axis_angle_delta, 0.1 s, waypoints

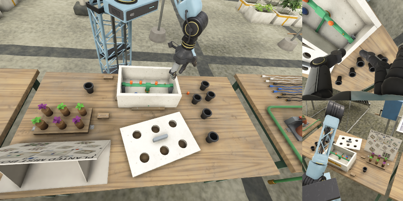R 651 -177 186, -1 5 -100, 8 100 5, 39, tips 0 -32 176, 30 125 157, 0 30 178, -30 124 157. Camera 859 -771 716, -30 51 -81, 77 63 12

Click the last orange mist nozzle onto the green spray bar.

position: 4.7 4.4 -1.6; rotation: 0.05 -0.05 1.00 10.0; gripper: 4.0; thumb: 0.0 -0.1 0.0; index: 0.0 0.0 0.0; middle: 0.0 0.0 0.0; ring: 0.0 0.0 0.0
